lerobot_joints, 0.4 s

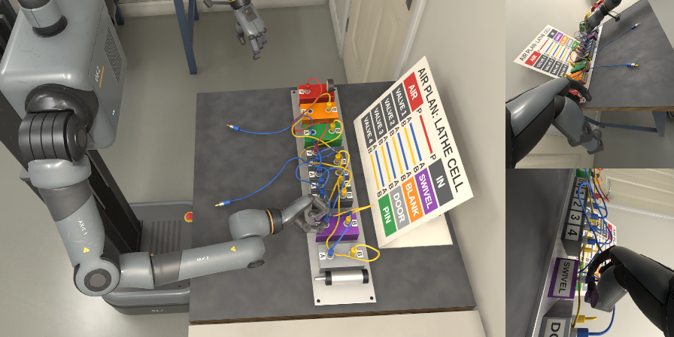R joints 0 36 -18 89 -141 -3 115, 614 -233 74, 85 -34 -41, 47 83 30, 0, tips 15 38 107, 25 59 109, 6 45 64, -13 42 57. L joints 77 103 -124 107 -19 26 80, 437 355 122, 0 1 -100, -57 82 0, 39, tips 17 -8 116, 27 -85 117, 6 -44 75, -13 -40 66. Torso joints 722. Base. Camera 452 -737 1137, -2 54 -84, 100 -4 -5
{"right_j1.pos": -0.4, "right_j2.pos": 36.1, "right_j3.pos": -18.0, "right_j4.pos": 88.7, "right_j5.pos": -140.7, "right_j6.pos": -3.4, "right_j7.pos": 114.8, "right_grip.pos": 0, "right_thumb_x.pos": 15.3, "right_thumb_y.pos": 38.1, "right_thumb_z.pos": 106.7, "right_index_x.pos": 25.1, "right_index_y.pos": 59.3, "right_index_z.pos": 109.4, "right_middle_x.pos": 5.6, "right_middle_y.pos": 45.0, "right_middle_z.pos": 63.9, "right_ring_x.pos": -13.5, "right_ring_y.pos": 42.3, "right_ring_z.pos": 57.0, "left_j1.pos": 77.3, "left_j2.pos": 102.6, "left_j3.pos": -124.0, "left_j4.pos": 107.2, "left_j5.pos": -19.4, "left_j6.pos": 26.4, "left_j7.pos": 79.6, "left_grip.pos": 41, "left_thumb_x.pos": 17.4, "left_thumb_y.pos": -8.4, "left_thumb_z.pos": 115.8, "left_index_x.pos": 27.2, "left_index_y.pos": -84.6, "left_index_z.pos": 117.5, "left_middle_x.pos": 5.6, "left_middle_y.pos": -43.9, "left_middle_z.pos": 75.2, "left_ring_x.pos": -13.1, "left_ring_y.pos": -40.4, "left_ring_z.pos": 66.4, "t1.pos": 722.3, "forward.pos": 0.0, "left.pos": 0.0, "turn_left.pos": 0.0}

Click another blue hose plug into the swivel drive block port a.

{"right_j1.pos": 0.0, "right_j2.pos": 36.8, "right_j3.pos": -19.2, "right_j4.pos": 86.8, "right_j5.pos": -140.8, "right_j6.pos": -4.0, "right_j7.pos": 115.3, "right_grip.pos": 0, "right_thumb_x.pos": 21.2, "right_thumb_y.pos": 57.2, "right_thumb_z.pos": 94.1, "right_index_x.pos": 22.9, "right_index_y.pos": 36.4, "right_index_z.pos": 93.6, "right_middle_x.pos": 5.6, "right_middle_y.pos": 45.0, "right_middle_z.pos": 63.8, "right_ring_x.pos": -13.3, "right_ring_y.pos": 41.5, "right_ring_z.pos": 57.7, "left_j1.pos": 77.5, "left_j2.pos": 102.5, "left_j3.pos": -124.0, "left_j4.pos": 107.1, "left_j5.pos": -19.9, "left_j6.pos": 26.4, "left_j7.pos": 80.2, "left_grip.pos": 42, "left_thumb_x.pos": 17.0, "left_thumb_y.pos": -7.8, "left_thumb_z.pos": 115.8, "left_index_x.pos": 27.2, "left_index_y.pos": -85.1, "left_index_z.pos": 117.6, "left_middle_x.pos": 5.6, "left_middle_y.pos": -43.9, "left_middle_z.pos": 75.3, "left_ring_x.pos": -13.4, "left_ring_y.pos": -40.0, "left_ring_z.pos": 65.7, "t1.pos": 721.7, "forward.pos": 0.0, "left.pos": 0.0, "turn_left.pos": 0.0}
